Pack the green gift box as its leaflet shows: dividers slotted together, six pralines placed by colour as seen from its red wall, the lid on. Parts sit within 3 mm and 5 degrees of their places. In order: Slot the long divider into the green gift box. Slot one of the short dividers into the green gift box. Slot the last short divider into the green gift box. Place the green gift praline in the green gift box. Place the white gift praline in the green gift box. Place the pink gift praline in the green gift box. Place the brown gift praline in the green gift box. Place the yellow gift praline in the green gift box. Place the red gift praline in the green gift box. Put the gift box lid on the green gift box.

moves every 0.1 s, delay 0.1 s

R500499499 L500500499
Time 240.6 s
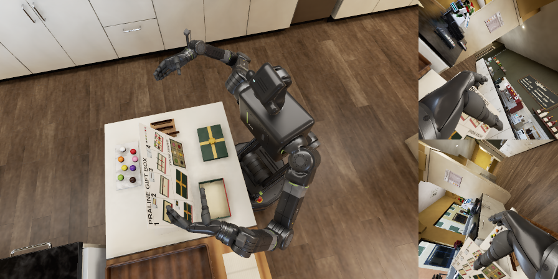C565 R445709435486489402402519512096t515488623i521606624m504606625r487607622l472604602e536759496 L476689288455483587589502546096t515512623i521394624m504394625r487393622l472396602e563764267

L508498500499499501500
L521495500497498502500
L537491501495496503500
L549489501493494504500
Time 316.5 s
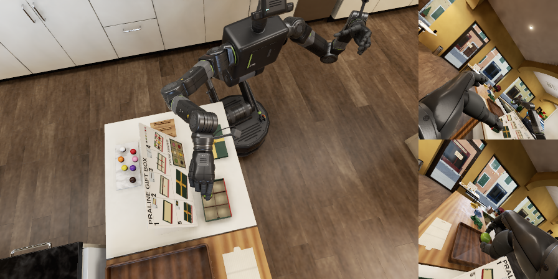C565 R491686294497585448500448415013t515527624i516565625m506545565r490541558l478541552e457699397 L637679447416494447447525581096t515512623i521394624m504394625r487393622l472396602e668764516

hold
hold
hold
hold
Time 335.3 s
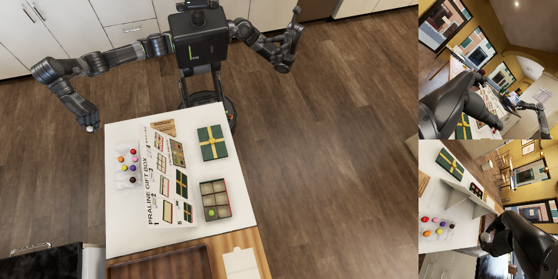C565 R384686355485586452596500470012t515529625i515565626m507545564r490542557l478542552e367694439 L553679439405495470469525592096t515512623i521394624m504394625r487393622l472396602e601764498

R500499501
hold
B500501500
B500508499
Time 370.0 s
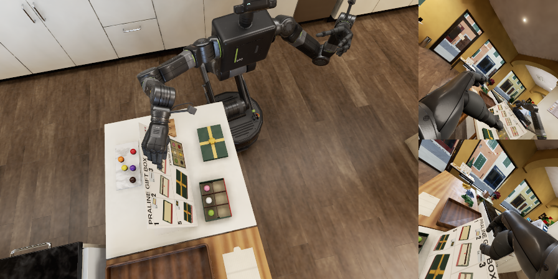C565 R447690326491591460485459410019t515523624i515570626m507543574r490540566l479539559e430701420 L614679447409495458458525587096t515512623i521394624m504394625r487393622l472396602e657764511

B461483462
B473488474
B487494488
B498492497
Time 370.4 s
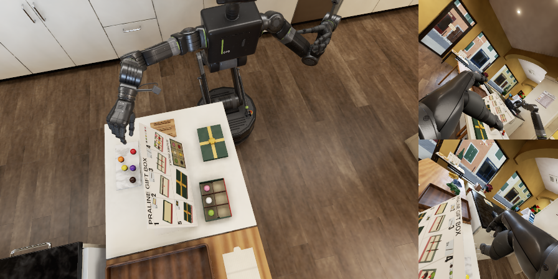C565 R418690347488591461476459412019t515523624i515570626m507543574r490540566l479539559e409701445 L596679452406495467467525591096t515512623i521394624m504394625r487393622l472396602e643764511

B502481500
B501466499
B501454498
B500446496
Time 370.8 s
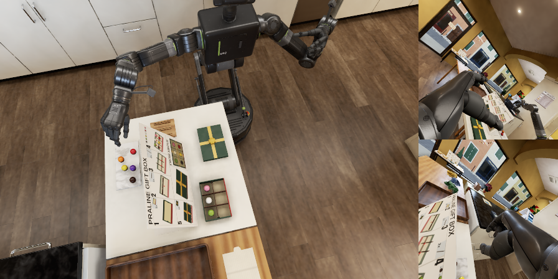C565 R412690343486591462476459412019t515523624i515570626m507543574r490540566l479539559e401701444 L590680447406494467467524591096t515512623i521394624m504394625r487393622l472396602e636764508

R497499502500500499500 B500442496
B500443497
R504497501 B501449498
B501458498
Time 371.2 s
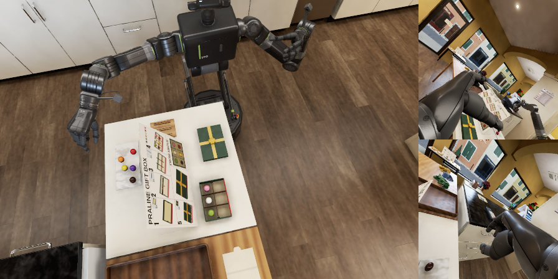C565 R384691338487592462474460412019t515523624i515570626m507543574r490540566l479539559e378701440 L563679441405495468468525591096t515512623i521394624m504394625r487393622l472396602e613764502

B500470498
B500484499
hold
hold
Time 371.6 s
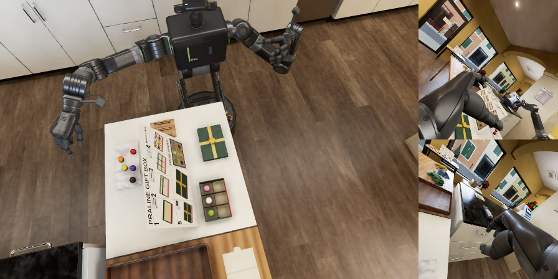C565 R373691336487592462474460412019t515523624i515570626m507543574r490540566l479539559e364701437 L552679438405495469468525592096t515512623i521394624m504394625r487393622l472396602e600764498

hold
hold
hold
hold
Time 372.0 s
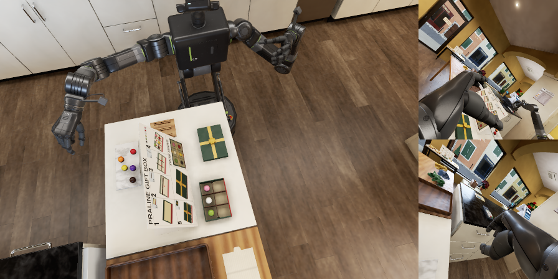C565 R375690336487592462474460412019t515523624i515570626m507543574r490540566l479539559e364701437 L554679438405494469468525592096t515512623i521394624m504394625r487393622l472396602e600764498

hold
hold
R504507500497496503500t500497501i500503500
R506518499494493506500
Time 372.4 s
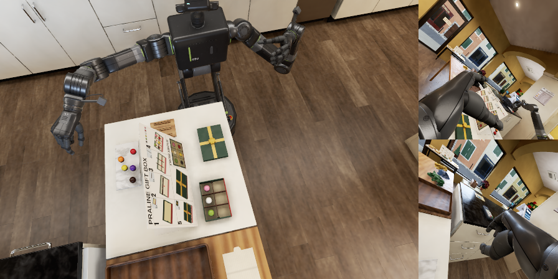C565 R374690336487591462474460412019t515523624i515570626m507543574r490540566l479539559e364701437 L553679438405495469468525592096t515512623i521394624m504394625r487393622l472396602e600764498

R506536496493489509500
R506548493493486510500
R507558490496484510500
R508558489500483508500
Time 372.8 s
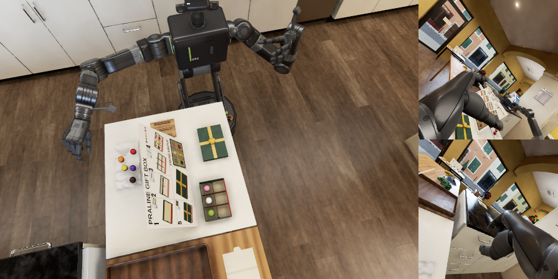C565 R376705334483586452493450414023t515520625i515573626m507543574r490540566l479539559e359708442 L553679438405495469468525592096t515512623i521394624m504394625r487393622l472396602e600764498

R513558489505482505500
R517555491508483503500
R521550494511484501500e504503493
R523547496513484499500
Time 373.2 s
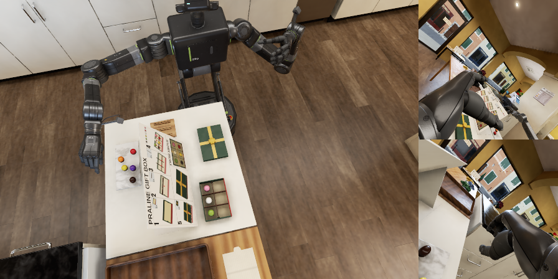C565 R382727330488588454516456412023t515520625i515573626m507543574r490540566l479539559e357714445 L553679438405495469468525592096t515512623i521394624m504394625r487393622l472396602e600764498

R522541497515485498500
R523539497516485497500
R522536498516486496500
R521534498515486495500
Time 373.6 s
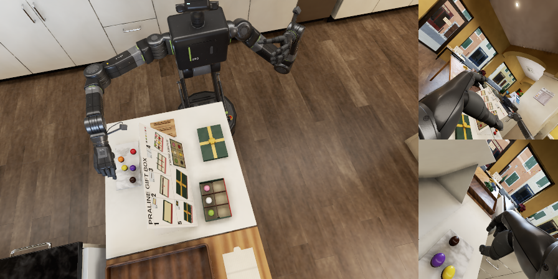C565 R390744329498596471533473409023t515520625i515573626m507543574r490540566l479539559e361715439 L553679438405495469468525592096t515512623i521394624m504394625r487393622l472396602e600764498

R519533499516487495500
R518532499516487495500
R515527499514489495500
R511522499510492496500
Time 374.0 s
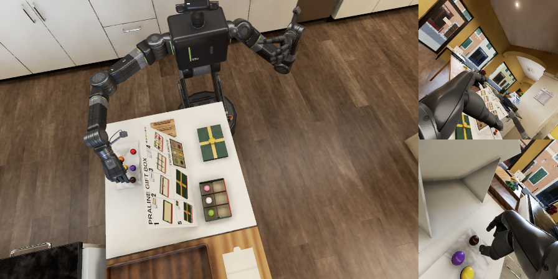C565 R398757329507599492547489413023t515520625i515573626m507543574r490540566l479539559e368718430 L553679438405495469468525592096t515512623i521394624m504394625r487393622l472396602e600764498

R506513500506495497500
hold
R500498502500500500500
hold
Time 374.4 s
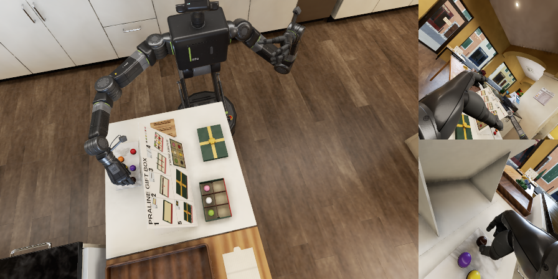C565 R400762329511599500552494415023t515520625i515573626m507543574r490540566l479539559e374720425 L553679438405495469468525592096t515512623i521394624m504394625r487393622l472396602e600764498

hold
R500499500
hold
hold
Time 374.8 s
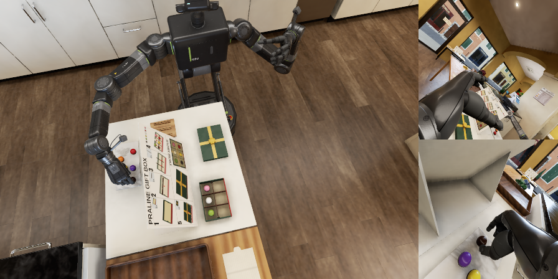C565 R400761329511599500552494415023t515520625i515573626m507543574r490540566l479539559e374720425 L553679438405495469468525592096t515512623i521394624m504394625r487393622l472396602e600764498

R499506500
R498513500
R498518500
R499515500
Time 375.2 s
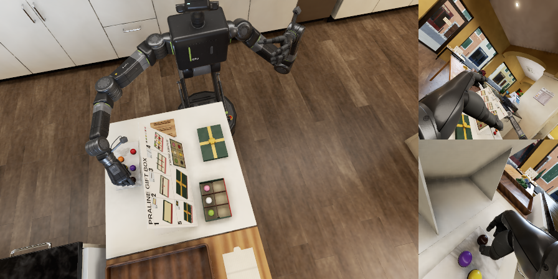C565 R400765329510599500552494415023t515520625i515573626m507543574r490540566l479539559e374721425 L553679438405495469468525592096t515512623i521394624m504394625r487393622l472396602e600764498

R500509501
hold
hold
hold
hold
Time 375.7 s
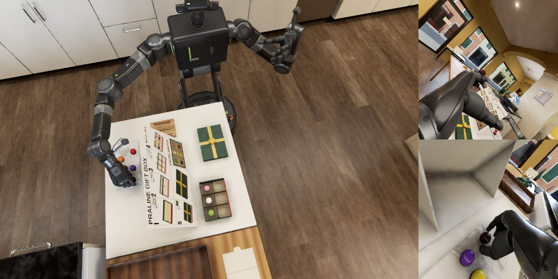C565 R400768328510599500552494415023t515520625i515573626m507543574r490540566l479539559e374723425 L553679438405495469468525592096t515512623i521394624m504394625r487393622l472396602e600764498

Rt501508500i500494500
hold
Rt500507500i500494500
Rt500506500i500494500
Rt500503499i500496499
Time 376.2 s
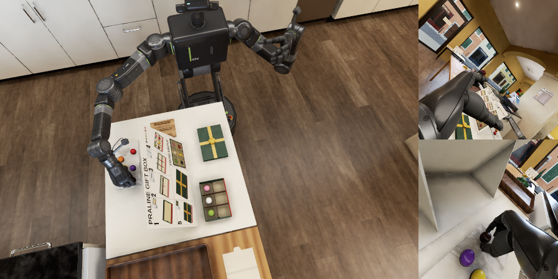C565 R400768328510599500552494415014t515527625i515568626m507543574r490540566l479539559e374723425 L553679438405495469468525592096t515512623i521394624m504394625r487393622l472396602e600764498

Rt501508498i501492498m500500498r500500498l500500498
R500496500m500500497r500500497
R501490500t500510498i501491498m500500497l501500497e501493499
R501481501m500500497r500500497
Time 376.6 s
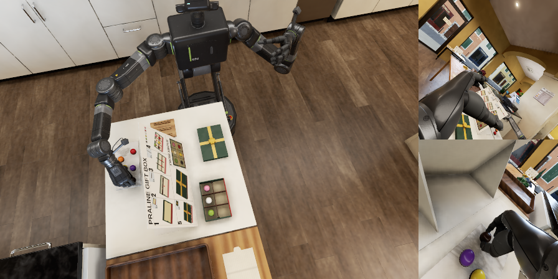C565 R399768328510599500552494415012t515528625i515566626m507543572r490540564l478539558e374723425 L553679438405495469468525592096t515512623i521394624m504394625r487393622l472396602e600764498

R500471502499501501500m500500497r500500497l501501498
R497462503496505502500m500500497l500500498
R494453504492510503500m500500497r500500497l500500498
R491447505489513504500
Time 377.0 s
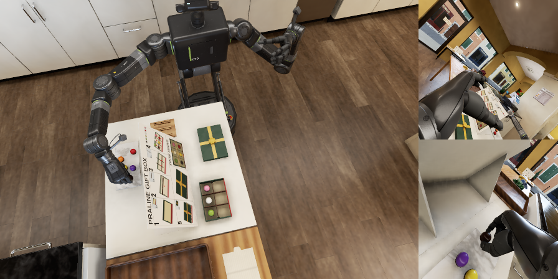C565 R399757328509600496549492413012t515529625i515566626m507544568r491540561l479540555e373719426 L553679438405495469468525592096t515512623i521394624m504394625r487393622l472396602e600764498

R489444506487515504500t501508498m500500497r499501498l500501498
R489443507487515504500e483483519
R488441506487516503500e486484518
R488441506489516502500m500501499r500501499l500501499e492484511
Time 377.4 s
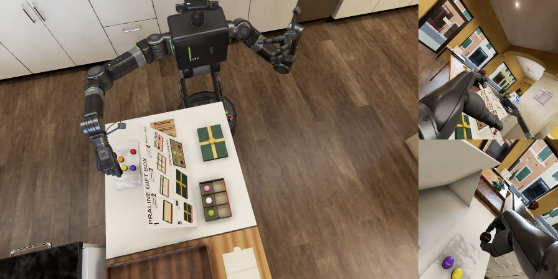C565 R394736330501598479532479408012t515529625i515566626m507544565r490541559l478541553e365713434 L553679438405495469468525592096t515512623i521394624m504394625r487393622l472396602e600764498

R487440506490516501500e495485508
R487439506492516500500
R486441505494516498500
R486440505496515497500
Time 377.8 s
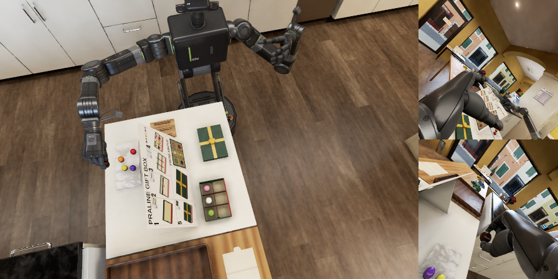C565 R389714331495594467512468406012t515529625i515566626m507545564r490542558l478542552e363707437 L553679438405495469468525592096t515512623i521394624m504394625r487393622l472396602e600764498

R486440504498515497500
R486443504499514497500
R488451503499513497500e515475492
R491466503499509498500
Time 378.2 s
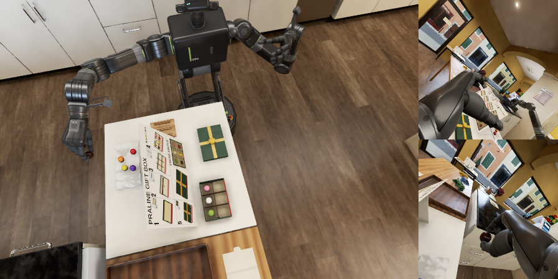C565 R383692332493594466493465406012t515529625i515566626m507545564r490542558l478542552e367699434 L553679438405495469468525592096t515512623i521394624m504394625r487393622l472396602e600764498

R496482502
hold
hold
R500499501
B500501500
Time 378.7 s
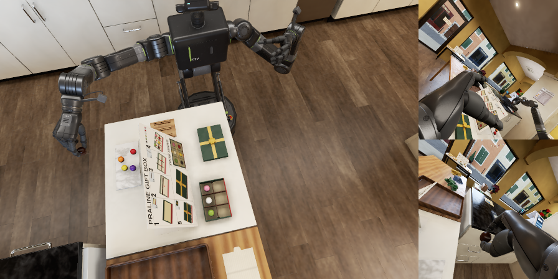C565 R382686332492594466487465407012t515529625i515566626m507545564r490542558l478542552e370694433 L553679438405495469468525592096t515512623i521394624m504394625r487393622l472396602e600764498

B500508499
B499522496
B498538494
B498551492
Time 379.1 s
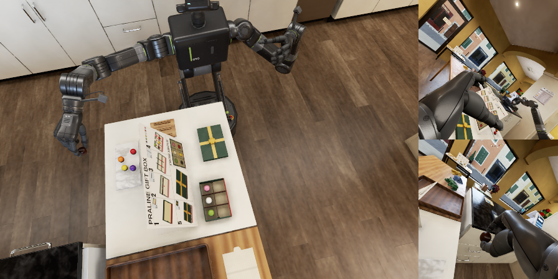C565 R382687333493594466486465407012t515529625i515566626m507545564r490542558l478542552e373694435 L555679438405495469469525592096t515512623i521394624m504394625r487393622l472396602e604764498

B498557492
B498559491
B498553492
B499542493
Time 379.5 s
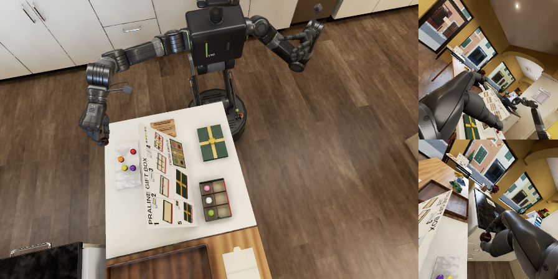C565 R403686342491594466485465408012t515529625i515566626m507545564r490542558l478542552e393694443 L578679443404494471471525592096t515512623i521394624m504394625r487393622l472396602e625764501

B499528496
B501513499
R496501500500500499500 B507507509
B518512525
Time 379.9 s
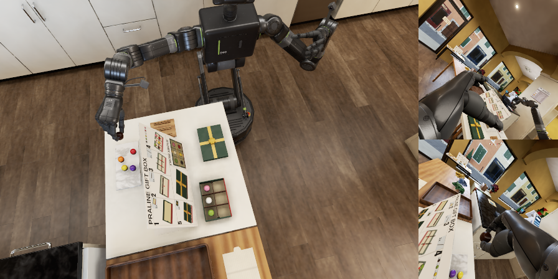C565 R413686347490594466483465408012t515529625i515566626m507545564r490542558l478542552e404695448 L589679445404494473472525593096t515512623i521394624m504394625r487393622l472396602e638764502

B530522542
B541530555
B546535562
B545535563
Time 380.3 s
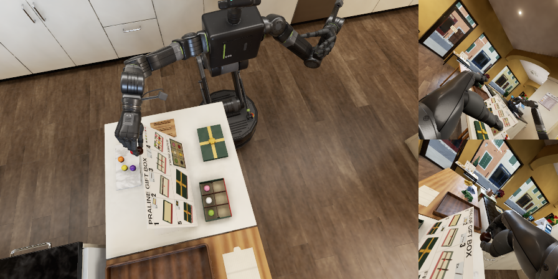C565 R440686328496594465493465407012t515529625i515566626m507545564r490542558l478542552e423694427 L605679444407495463463525589096t515512623i521394624m504394625r487393622l472396602e648764506

R496498503 B541531557
B532524544
Rt499508498r500501499 B521515529
hold
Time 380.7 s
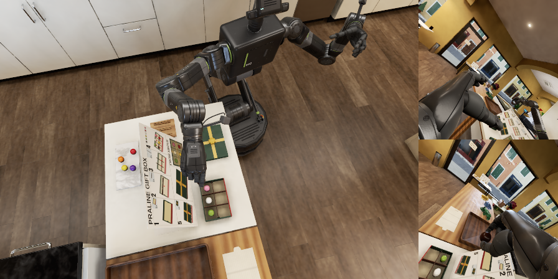C565 R491686303500594465508465407012t515529625i515566626m507545564r490542558l478542552e455694400 L635680445415494448448525582096t515512623i521394624m504394625r487393622l472396602e666764514

hold
hold
hold
hold
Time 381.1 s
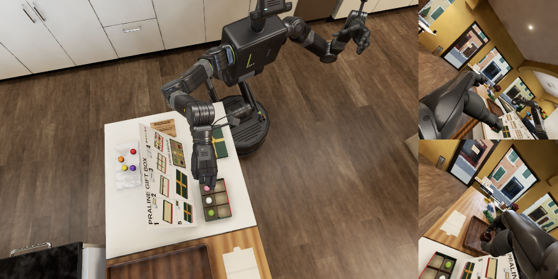C565 R495686302502594465509465407012t514529625i515566626m507545564r490543557l478542552e459694397 L636679447416495446447525581096t515512623i521394624m504394625r487393622l472396602e668764516

hold
hold
hold
hold
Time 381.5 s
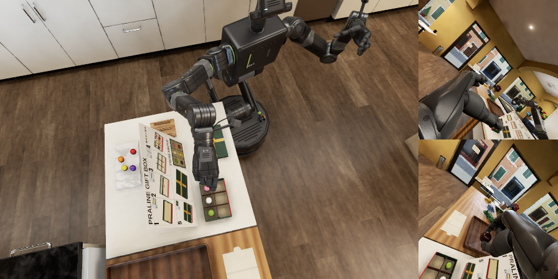C565 R497686301501594465510465407012t514529625i515566626m507545564r490543557l478542552e460694396 L637679446416495446447525581096t515512623i521394624m504394625r487393622l472396602e668764515

hold
hold
R499500494495502500500
R497504486491505500500t501508498
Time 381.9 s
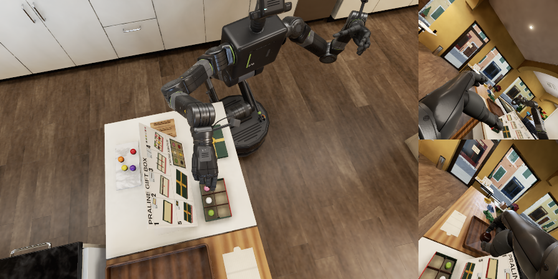C565 R496686302501594465510465407012t514529625i515566626m507545564r490543557l478542552e460694396 L637679446416495446447525581096t515512623i521394624m504394625r487393622l472396602e668764515

R495519479487508499500
R495535476485509499500
R497550479488510497500
R501555484492511494500
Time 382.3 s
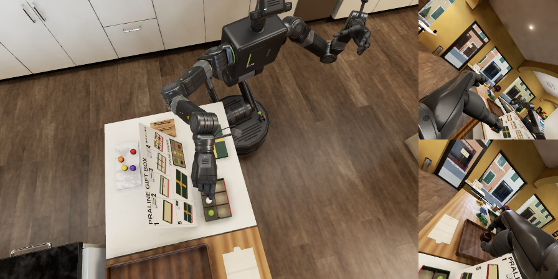C565 R495692294498588452501452412012t515529625i515566626m507545564r490543557l478542552e457700397 L637679446416495446447525581096t515512623i521394624m504394625r487393622l472396602e668764515

R506557491498512492500e497518499
R510558497503513490500
R513556501507514490500
R514555503510514490500
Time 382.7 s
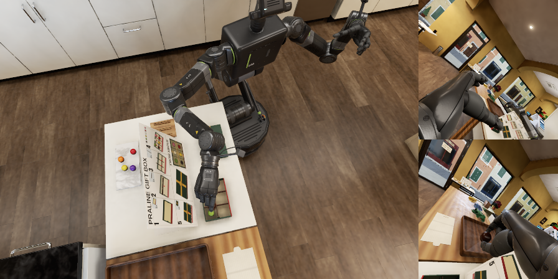C565 R496714289498585448484448416012t515529625i515566626m507545564r490543557l478542552e455708396 L637679446416495446447525581096t515512623i521394624m504394625r487393622l472396602e668764515

R514552504512514491500
R512550504514514491500e519506488
R512547505515513492500
R512545504515513493500
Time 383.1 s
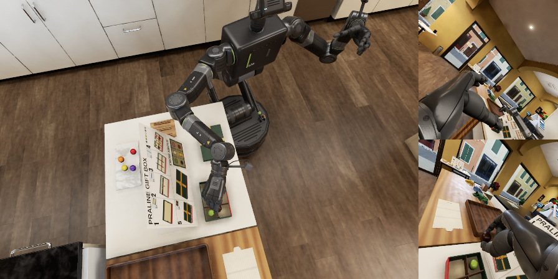C565 R501735290501592461463464414012t515529625i515566626m507545564r490543557l478542552e461712392 L637679446416495446447525581096t515512623i521394624m504394625r487393622l472396602e668764515

R511543504516512495500
R510541504516512496500
R507535503514510497500
R505526502510507498500
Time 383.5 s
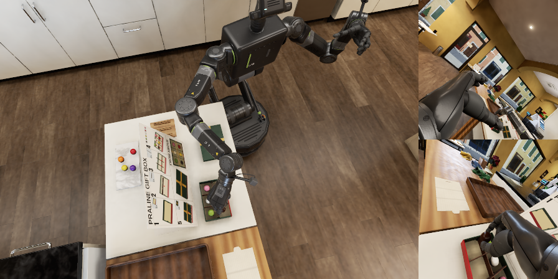C565 R506753292504598481447486417012t515529625i515566626m507545564r490543557l478542552e471715387 L637679446416495446447525581096t515512623i521394624m504394625r487393622l472396602e668764515

R502513501505504499500
R500504502
hold
R499499501500500500500
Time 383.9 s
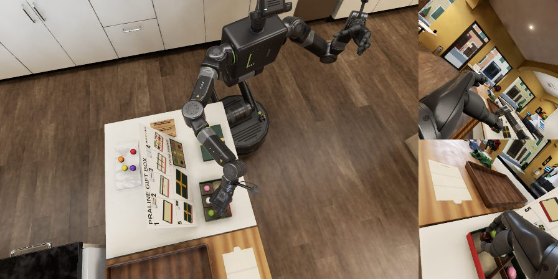C565 R507760293504599489441494420012t515529625i515566626m507545564r490543557l478542552e476717385 L637679446416495446447525581096t515512623i521394624m504394625r487393622l472396602e668764515

hold
hold
R501498501
Rt502508498
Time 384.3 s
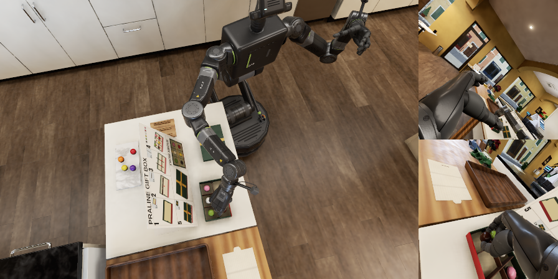C565 R507760293504599490441494420012t515529625i515566626m507545564r490543557l478542552e476717385 L637679446416495446447525581096t515512623i521394624m504394625r487393622l472396602e668764515

hold
hold
R500498501
hold
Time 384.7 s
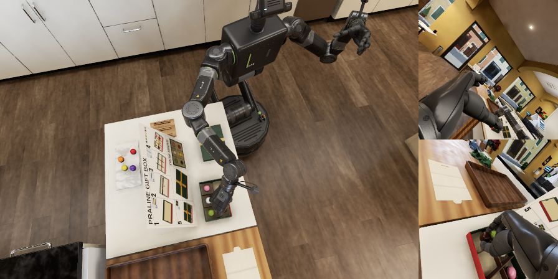C565 R507760293504599490441494420012t516529625i515566626m507545564r490543557l478542552e476717385 L637679446416495446447525581096t515512623i521394624m504394625r487393622l472396602e668764515

hold
R500506501
R500514501501500500500
R500519501e501505501
R500517501
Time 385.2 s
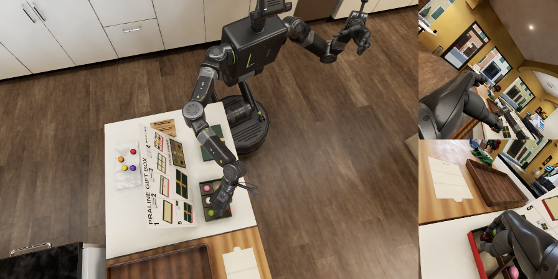C565 R507764293504599490441495420012t516529625i515566626m507545564r490543557l478542552e476718385 L637679446416495446447525581096t515512623i521394624m504394625r487393622l472396602e668764515

R499514501
R499510501
R500505501
Rt499508498
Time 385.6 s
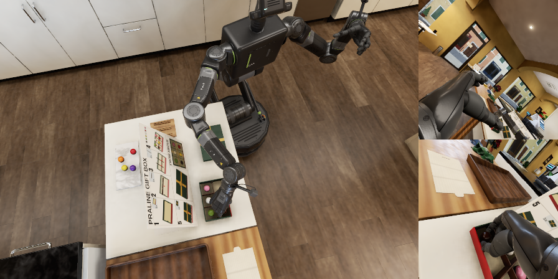C565 R507769293504599490441495420012t516529625i515566626m507545564r490543557l478542552e477720385 L637679446416495446447525581096t515512623i521394624m504394625r487393622l472396602e668764515

hold
hold
hold
hold
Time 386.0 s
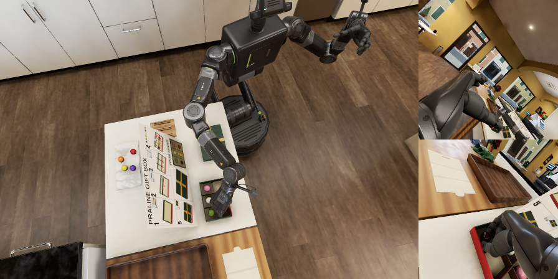C565 R507769293504599491441495420012t515529625i515567626m507545564r490543557l478542552e477720385 L637679446416495446447525581096t515512623i521394624m504394625r487393622l472396602e668764515

hold
R499499501
hold
hold
Rt501504499i501495499
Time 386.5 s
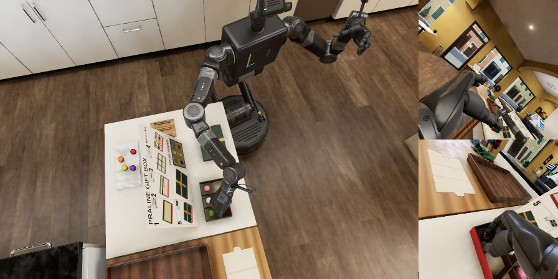C565 R507769293504599491441495420012t515529625i515566626m507545564r490543557l478542552e477720385 L637679446416495446447525581096t515512623i521394624m504394625r487393622l472396602e668764515

R499498501t500501500i500500501
R499497501t500499500i500501500
R500496501t500498500i500502500
R500496501t500498500i500502499
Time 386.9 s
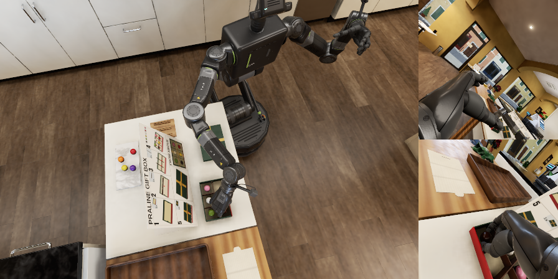C565 R507769293504599491441495420014t515527625i515568626m507545564r490543557l478542552e477720385 L637679446416495446447525581096t515512623i521394624m504394625r487393622l472396602e668764515

R500496501t500497500i500503500
R500496501t500497500
R500494500i500501500m500499504r500500503l500499502
R500490500m500500506r500500504l501497503
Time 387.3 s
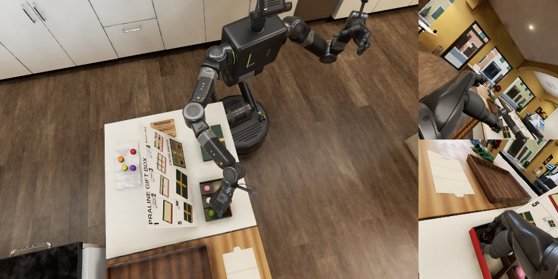C565 R507768293504599491441495420019t515524625i515571626m507545564r490543557l478542552e477720385 L637679446416495446447525581096t515512623i521394624m504394625r487393622l472396602e668764515

R499484501i500499500m499500506r500498506l500499503
R498474502497500500500i500499500m499500506r500499504
R495465502493499501500m500500502l500500502
R489455502488498502500m500500502r500500502
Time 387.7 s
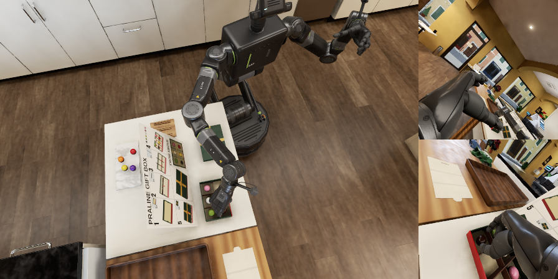C565 R507761293504599488441493420019t515524625i515571626m506544572r490541563l478540555e476718385 L637679446416495446447525581096t515512623i521394624m504394625r487393622l472396602e668764515

R482449501483498503500m500500502l500500502e470486513
R477446501481498503500l500500502e468486515
R475446501481498504500r500499501
R474445501483498504500r500499501
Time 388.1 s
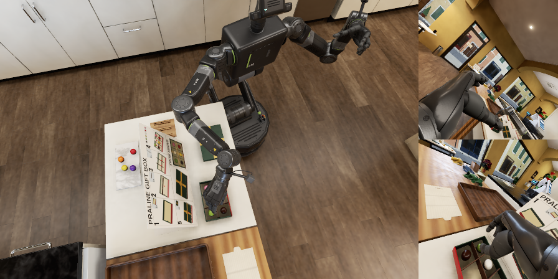C565 R500743292501595468444474422019t515524625i515570626m506544574r490541565l478540558e466713390 L637679446416495446447525581096t515512623i521394624m504394625r487393622l472396602e668764515

R474446501485498505500l501500501
R473446500488498505500
R473446499490498506500
R471446499493498505500e491487507
